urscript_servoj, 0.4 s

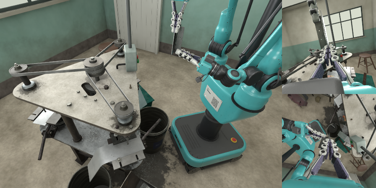R joints -24 12 65 0 90 -24, 463 15 1207, 0 0 -100, 75 -66 0, 1. L joints 3 0 159 110 49 -103, 425 19 1091, 70 -67 25, -69 -72 0, 1. Torso joints 32. Camera 774 646 1458, -18 -71 -68, -97 24 0
servoj([-0.4217, 0.2170, 1.1296, -0.0011, 1.5689, -0.4228]) # right
rq_move(253) # right
servoj([0.0521, -0.0079, 2.7723, 1.9158, 0.8475, -1.8047]) # left
rq_move(253) # left
set_torso([0.032])

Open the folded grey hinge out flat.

servoj([-0.4214, 0.2217, 1.1265, 0.0000, 1.5730, 0.3275]) # right
rq_move(255) # right
servoj([0.1251, -0.0154, 2.7764, 1.9011, 0.9180, -1.7762]) # left
rq_move(254) # left
